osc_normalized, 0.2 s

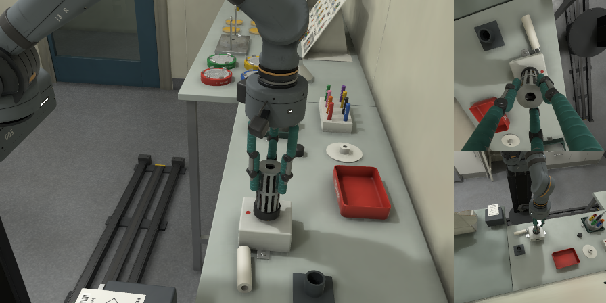R 622 18 134, 0 0 -100, -89 -46 0, 43. Base. Camera 619 -633 613, -10 83 -54, 99 12 1

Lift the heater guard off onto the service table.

[0.000, 0.000, 0.000, 0.000, 0.000, 0.653, 0.47, 0.000, 0.000, 0.000]
